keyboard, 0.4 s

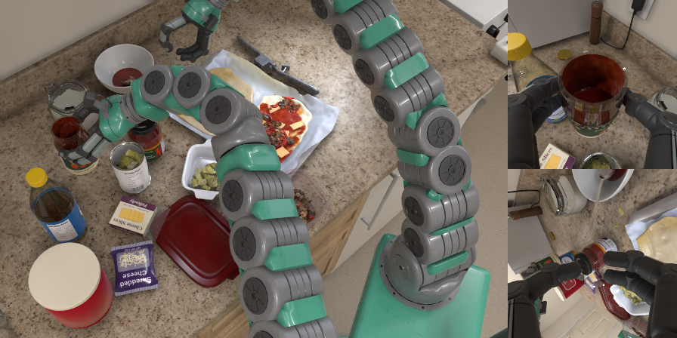R -150 888 848, -59 68 -43, 64 73 26, 23, tips 0 -21 129, 12 19 130, -12 20 131. L -326 857 587, -84 53 -10, -12 0 99, 60, tips 0 39 145, 12 -37 146, -12 -39 147. Camera 1071, 3 85 52, 100 -4 0

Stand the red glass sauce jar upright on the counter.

R> d5 r3 i1 j1 L> a1 f6 x15
